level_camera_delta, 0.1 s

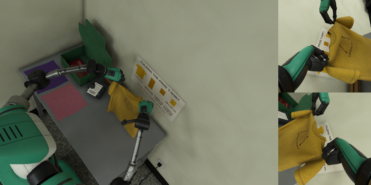R 258 1117 623, 38 87 32, -12 -30 95, 0, tips 16 47 121, 19 59 125, 5 57 125, -12 53 122, -27 54 109. L 95 1116 805, 37 87 34, -92 30 25, 0, tips 18 -48 122, 27 -56 125, 4 -54 125, -12 -50 122, -27 -52 109. Base. Camera 1534, 16 82 54, 98 -19 0

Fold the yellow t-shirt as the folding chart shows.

R516479513496488494501t503523487i500483493m500492496r500500500 L515479513507513504501t502477487i493517492m500508497r500500500l500499500 B500500500
